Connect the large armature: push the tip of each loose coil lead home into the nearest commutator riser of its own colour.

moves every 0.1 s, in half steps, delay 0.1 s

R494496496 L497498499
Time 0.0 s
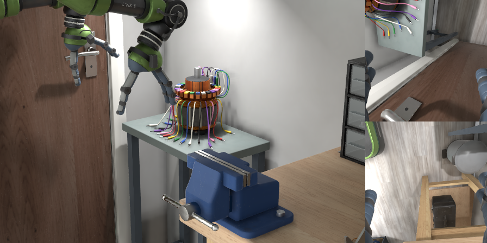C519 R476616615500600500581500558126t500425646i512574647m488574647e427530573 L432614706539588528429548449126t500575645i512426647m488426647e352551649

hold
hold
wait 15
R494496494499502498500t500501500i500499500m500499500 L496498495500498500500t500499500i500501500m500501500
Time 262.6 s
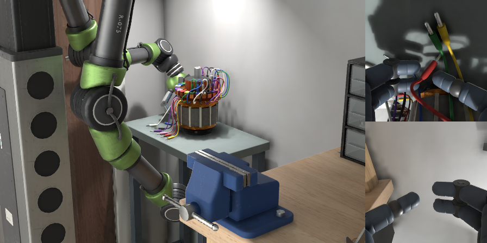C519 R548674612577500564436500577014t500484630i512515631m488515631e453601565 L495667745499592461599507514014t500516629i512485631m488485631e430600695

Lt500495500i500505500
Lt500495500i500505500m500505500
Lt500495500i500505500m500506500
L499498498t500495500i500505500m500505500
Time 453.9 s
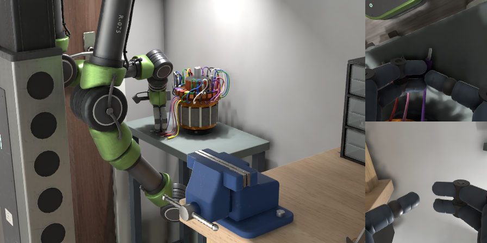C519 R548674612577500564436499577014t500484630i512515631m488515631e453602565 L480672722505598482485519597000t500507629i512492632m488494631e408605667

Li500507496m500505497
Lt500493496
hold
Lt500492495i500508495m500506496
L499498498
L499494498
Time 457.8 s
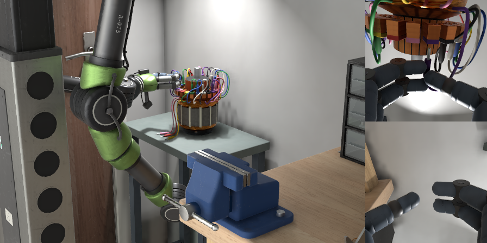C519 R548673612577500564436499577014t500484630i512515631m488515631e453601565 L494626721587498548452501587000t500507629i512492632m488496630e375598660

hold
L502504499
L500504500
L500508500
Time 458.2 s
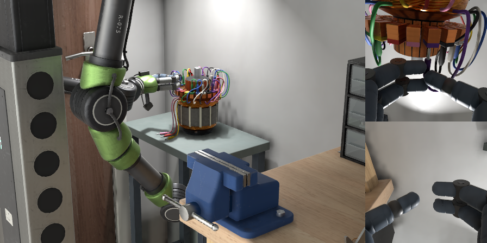C519 R548673612577500564436499577014t500484630i512515631m488515631e453601565 L495627721587496548452500587000t500507629i512492632m488496630e376598661

L500512500
L500512500
hold
L499508498
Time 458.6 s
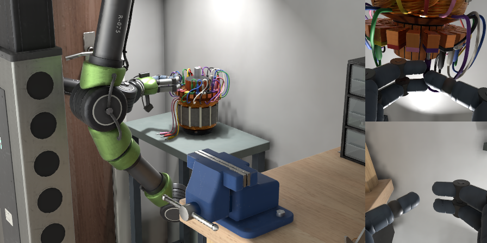C519 R548673612577500564436499577014t500484630i512515631m488515631e453601565 L495628721587496548452500587000t500507629i512492632m488496630e377599661

hold
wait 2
L497512499t500479481i500521485m500516488
L497518499t500478480i500521484m500517487
L497526499i500522484
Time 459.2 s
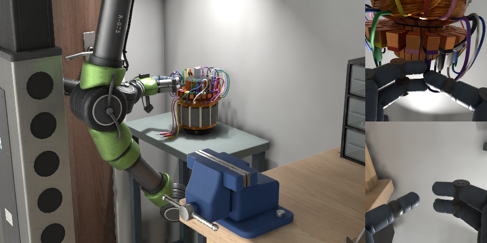C519 R548673612577500564436499577014t500484630i512515631m488515631e453601565 L495629721587495548451500587000t500507629i512492632m488496630e377599661

L497526499
L497526499
hold
hold
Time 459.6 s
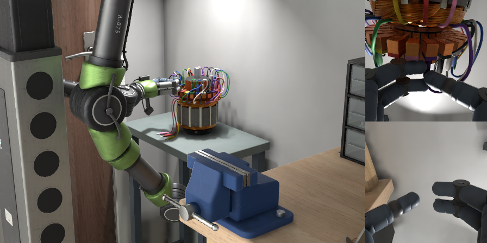C519 R548673612577500564436499577014t500484630i512515631m488515631e453601565 L495631721587495549451500587000t500507629i512492632m488497630e378599661

Lt500478480i500523483m500511491
hold
hold
L496506495
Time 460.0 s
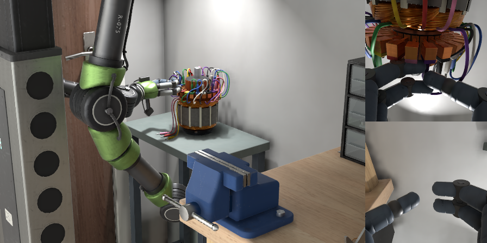C519 R548673612577500564436500577014t500484630i512515631m488515631e453602565 L495631721587495549451501587000t500506628i512491633m488502627e378599661

L496500495t500479481i500523483m500510492
L496498495t500485488i500517488m500504496
Lt500499497i500504494m500492501
Lt500509501i500495497m500484503
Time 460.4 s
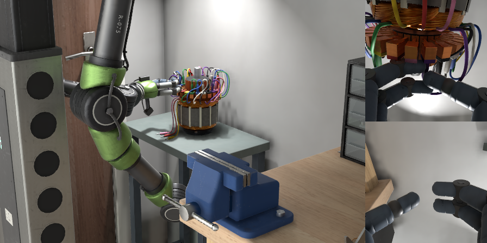C519 R548674612577500564436500577014t500484630i512515631m488515631e453602565 L495631721587496548451501587000t500505627i512491633m488502627e377599661

Lt500511502i500494497m500485503
Lt500510503i500492500
hold
Lt500501501i500496501m500498501
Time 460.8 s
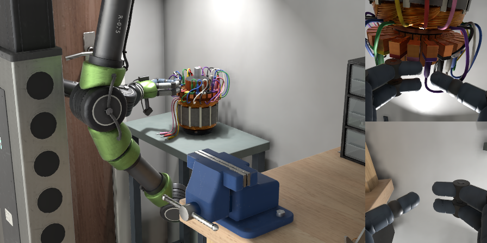C519 R548673612577500564436499577014t500484630i512515631m488515631e453602565 L494631721587496548452500587012t500515629i512486630m488487630e377599661

L497500499
L492500494
L484498491i500499500
L471496485i500500499
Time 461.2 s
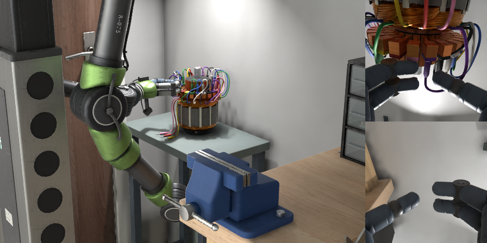C519 R548673612577500564436499577014t500484630i512515631m488515631e453601565 L494631721587496548452500587015t500516630i512483631m488485631e377599661

L465492480i500502500
L471492483
hold
Li500501500
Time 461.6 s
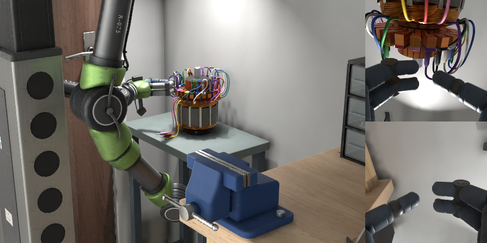C519 R548673612577500564436499577014t500484630i512515631m488515631e453601565 L489630718587496548452500587015t500516630i512483630m488485631e371596662

Li500501500
hold
hold
hold
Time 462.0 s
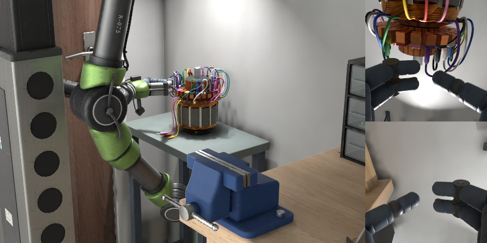C519 R548673612577500564436499577014t500484630i512515631m488515631e453601565 L488630717587496548452500587014t500516630i512485631m488485631e371596662

L495516498493494522500
L492532494484490544500
L489544493477488561500
L489546493473488567500
L489548493468492566500
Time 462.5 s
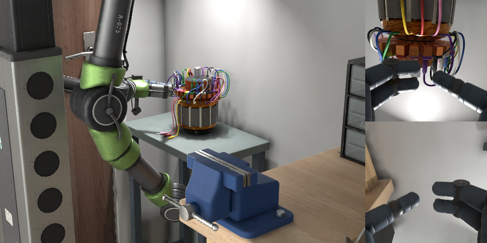C519 R548673612577500564436499577014t500484630i512515631m488515631e453601565 L487634717584517552448496585014t500516630i512485631m488485631e370596664

L492548494466494565500
L492548496461498563500
L496546499458500562500
L496546501455504558500
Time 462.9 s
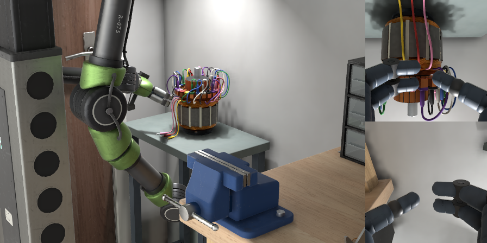C519 R548673612577500564436499577014t500484630i512515631m488515631e453602565 L485644716567556548446492584014t500516630i512485631m488485631e373597664

L497546503452508555500
L496548506450512552500
L496548506447516548500
L496546508446522545500
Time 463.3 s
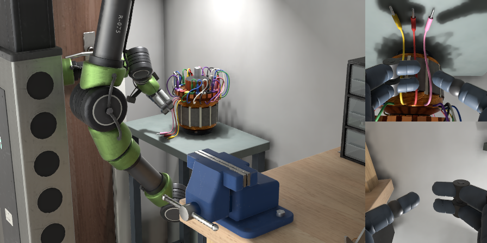C519 R548673612577500564436499577014t500484630i512515631m488515631e453601565 L484652716547583530450497587014t500516630i512485631m488485631e386602661

L499544509444526541500
L497544510443528537500
L497540510446528532500
L496526508461522520500
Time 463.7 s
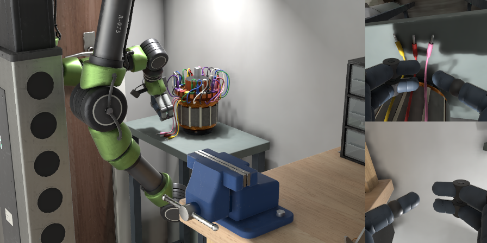C519 R548673612577500564436499577014t500484630i512515631m488515631e453601565 L483661717522597491462517591014t500516630i512485631m488485631e402605664

hold
L497502499
hold
hold
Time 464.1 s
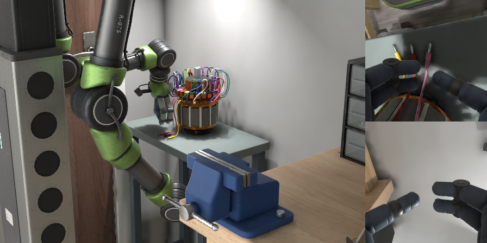C519 R548674612577500564436499577014t500484630i512515631m488515631e453601565 L483665718511596473469530590014t500516630i512485631m488485631e410605668

hold
hold
L505516496511500502500t500498498i500501499m500501499
L509530490518500504500t500493496i500505498m500505498
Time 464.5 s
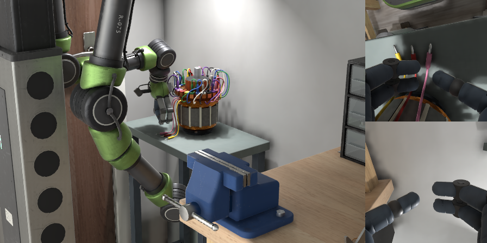C519 R548674612577500564436499577014t500484630i512515631m488515631e453601565 L483665717511596473469529590014t500516630i512485631m488485631e410605668

L509538490518500502500t500497498i500502499m500502499
L506532494t500493496i500506497m500506497
L501524497t500503502i500499501m500499501
L500516500t500498500i500502500m500502500
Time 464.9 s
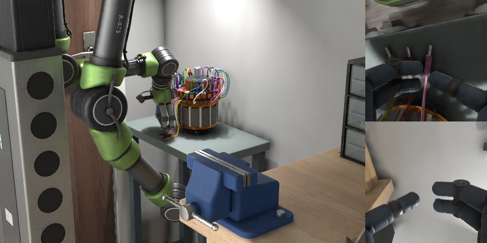C519 R548674612577500564436499577014t500484630i512515631m488515631e453602565 L484670716510598481468521593006t500511627i512488629m488488629e409605668

L498510501t500504503i500498502m500498502
hold
hold
Lt500501501
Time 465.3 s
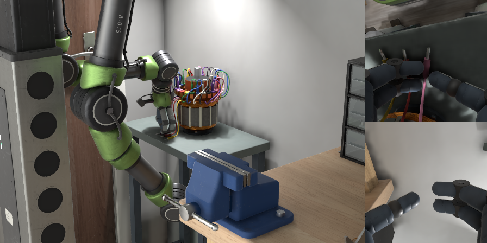C519 R548674612577500564436499577014t500484630i512515631m488515631e453601565 L484672716510598482468521593007t500513628i512488630m488488630e410605668

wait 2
L499500498
Lt500496500i500504500m500504500
L499500496i500505500m500505500
Lt500495500
L499498498t500495500i500505500m500505500
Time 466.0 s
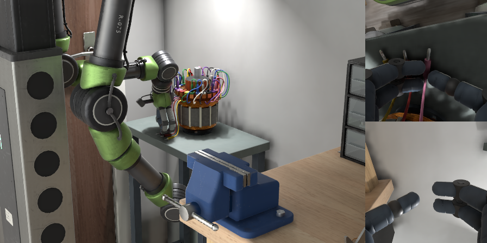C519 R548674612577500564436499577014t500484630i512515631m488515631e453602565 L484673716510598482468521593002t500510629i512491630m488491630e409605668

Lt500499500i500501500m500500501
Lt500499499i500502499m500501499
Lt500498498i500503498m500502498
Lt500498498i500502498
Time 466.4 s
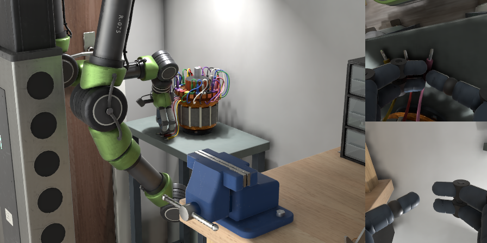C519 R548674612577500564436499577014t500484630i512515631m488515631e453602565 L484672716510598482468521593000t500508629i512492631m488492631e409605668

Lt500497499i500503499m500503499
Lt500497499i500503498
Lt500496498i500504498m500503499
Li500505497
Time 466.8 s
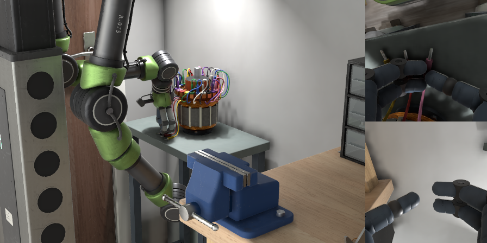C519 R548674612577500564436499577014t500484630i512515631m488515631e453601565 L484672716510598482468521593000t500508629i512492631m488494630e409605668

Lt500495497m500503498
Li500506497m500504498
Lt500494497
Lt500494496
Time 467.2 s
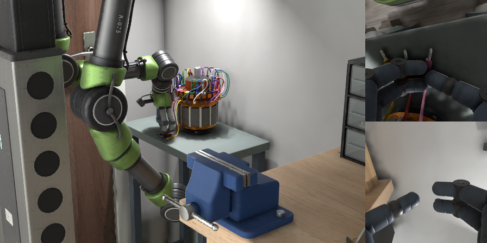C519 R548674612577500564436499577014t500484630i512515631m488515631e453602565 L484672716510598482468521593000t500508629i512492631m488495630e409605668

Lt500493496i500508496m500504498
hold
Lt500492495i500509495m500504498
hold
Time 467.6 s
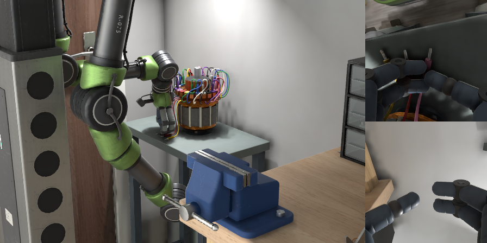C519 R548674612577500564436499577014t500484630i512515631m488515631e453601565 L484672716510598482468521593000t500507629i512491632m488498629e409605668

L499496498t500491494i500510494m500503498
L499490498
L499480498t500490493i500511493m500504497
L500478500
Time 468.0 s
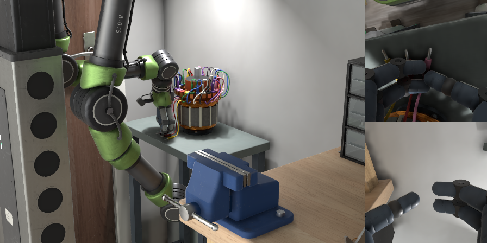C519 R548674612577500564436499577014t500484630i512515631m488515631e453602565 L484671716510598482468521592000t500506628i512491632m488498628e409605668

L500484500
Lt500489493i500513492m500505497
hold
Li500514491
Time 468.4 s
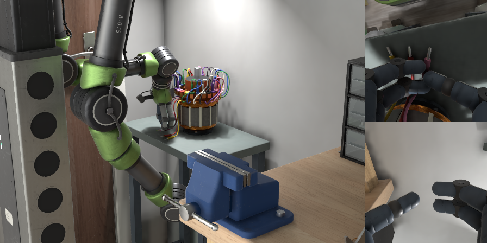C519 R548674612577500564436499577014t500484630i512515631m488515631e453602565 L484669716510598482468521593000t500506628i512491632m488499628e409605668

Lt500489493i500516490m500506497
L497498499
Lt500489492i500517488m500506496
hold
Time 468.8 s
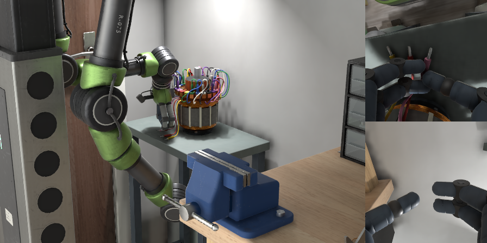C519 R548674612577500564436499577014t500484630i512515631m488515631e453601565 L484669716510598482468521593000t500505627i512490633m488499628e409605668

Lt500488491i500518487m500507495
L497502503503504503500
L489508510510512509500t500488492i500519486m500508495
L486514514513516512500
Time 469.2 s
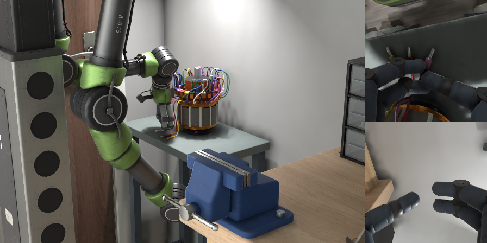C519 R548674612577500564436499577014t500484630i512515631m488515631e453601565 L484669716509598482469520593000t500502625i512497629m488499627e409605668

L488516508t500490493i500509495m500508496
L495514504t500491494i500508495
Li500508495
L498504501t500493496i500506496m500506497
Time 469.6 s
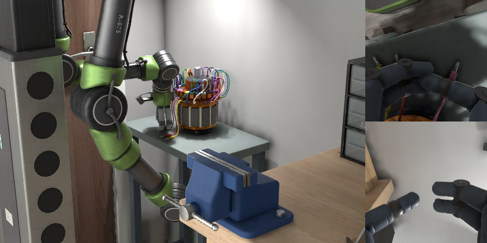C519 R548674612577500564436499577014t500484630i512515631m488515631e453601565 L482672718503599487474513596000t500501625i512499629m488499628e409605668

Lt500500499i500500498m500500499
Lt500508503i500492501m500492502
Lt500513504i500489502m500489503
Lm500490503
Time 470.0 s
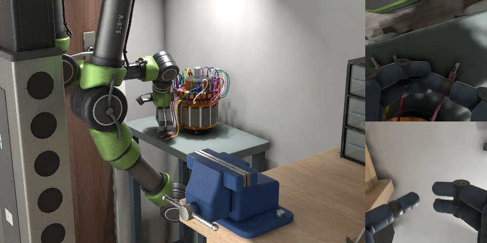C519 R548674612577500564436499577014t500484630i512515631m488515631e453602565 L482672718503599487474513596000t500505626i512495629m488495628e409605668

hold
Li500498500
Lt500500501
Lt500499500
L499502498
hold
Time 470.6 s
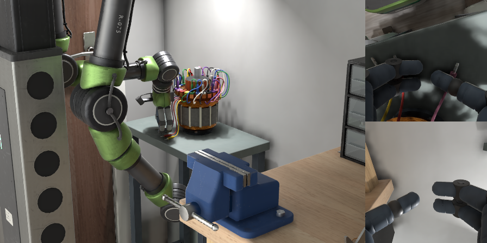C519 R548674612577500564436499577014t500484630i512515631m488515631e453602565 L482672718503599487474513596010t500514630i512487631m488487631e409605668

hold
hold
L499488503500502500500
L500478506500504500500
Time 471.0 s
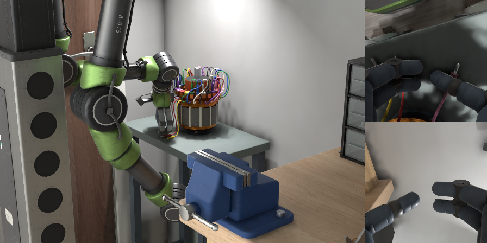C519 R548674612577500564436499577014t500484630i512515631m488515631e453601565 L482673718503599487474513596009t500513629i512487631m488487631e409605668

L500476517502508499500
L500486530504512499500
L501494538504516499500
L501498540504516499500
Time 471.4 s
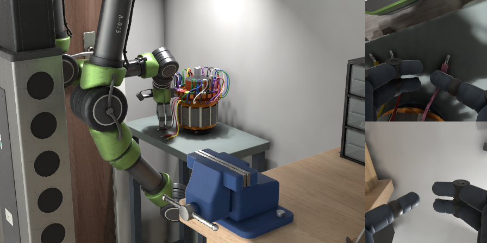C519 R548674612577500564436499577014t500484630i512515631m488515631e453602565 L482669721503599488479512597009t500513629i512487631m488487631e410605668

L504508528504512501500
L505516515
L505520502
L502516499
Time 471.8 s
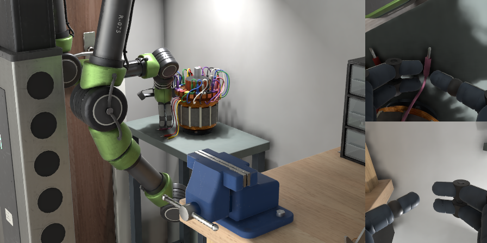C519 R548674612577500564436499577014t500484630i512515631m488515631e453601565 L483671726502599490486511598009t500513629i512487631m488487631e411605669

hold
hold
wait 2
Lt500496500i500504500m500504500
Lt500495500i500505500m500505500
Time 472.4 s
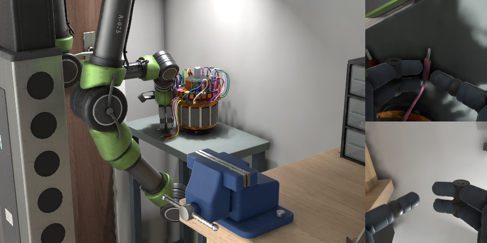C519 R548674612577500564436499577014t500484630i512515631m488515631e453602565 L483673726503599490486510598009t500513629i512487631m488487631e412605669

Lt500495500i500505500m500505500
Lt500495500i500505500m500505500
L499500498t500499499i500501499m500501499
Lt500497498i500503498m500503498
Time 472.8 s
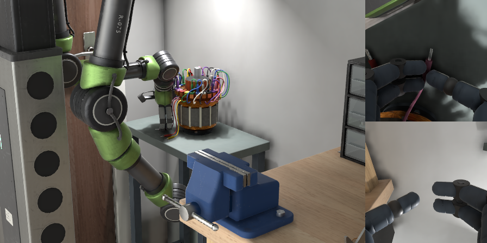C519 R548674612577500564436499577014t500484630i512515631m488515631e453601565 L483673726503599490486510598000t500508630i512492631m488492631e412605669

Lt500496498i500504498m500504498
Lt500496498
hold
hold
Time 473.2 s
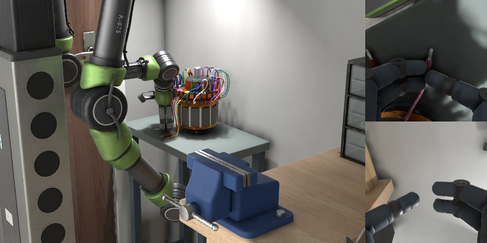C519 R548674612577500564436499577014t500484630i512515631m488515631e453601565 L483673726503599490486510598000t500507629i512492631m488493631e412605669

hold
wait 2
L498498501
L497494499
L496484499
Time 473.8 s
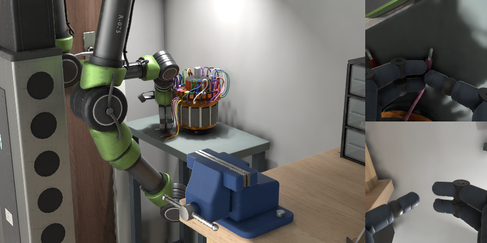C519 R548674612577500564436499577014t500484630i512515631m488515631e453602565 L483673726503599490486510598000t500507629i512492632m488493631e412605669

L493476498
Lt500496498i500505497m500503498
hold
Lt500495497i500506496m500504497
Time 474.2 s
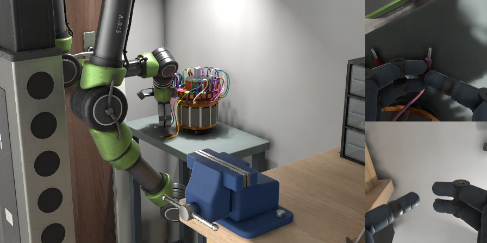C519 R548674612577500564436499577014t500484630i512515631m488515631e453602565 L483670726502599490486510598000t500507629i512492632m488493631e411605668

L500496500
Lt500494496i500507496m500505497
L499496496499500498500
L490492484502500495500t500493495i500508495m500506496
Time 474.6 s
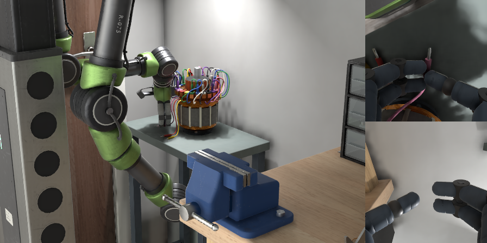C519 R548674612577500564436499577014t500484630i512515631m488515631e453601565 L483669726502599490486510598000t500507629i512492632m488493631e411605668

L481486471507500491500
L475478460510500486500
L476474456509500482500t500491495i500509495m500506496
L480472456505502479500
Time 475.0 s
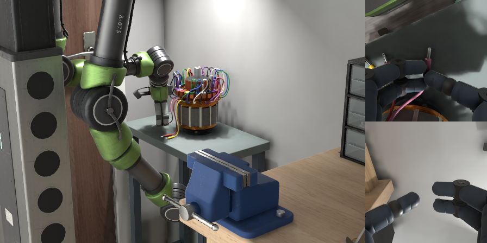C519 R548674612577500564436499577014t500484630i512515631m488515631e453602565 L480667722507600493486508599000t500507628i512491632m488494631e405605665

L485474459503502478500t500491494i500510494m500507495
L492482471503502484500
L495490485501502491500t500490493i500511493m500508495
hold
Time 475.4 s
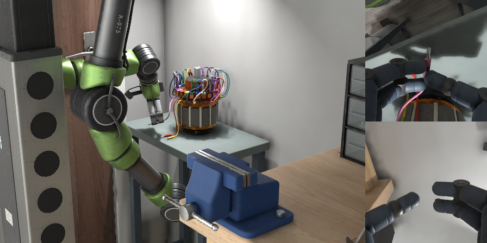C519 R548673612577500564436499577014t500484630i512515631m488515631e453602565 L478663716518598495488507599000t500507629i512491632m488494631e394603659

Lt500489492i500512492m500509494
L500500500
Lt500488491i500513492m500509494
hold
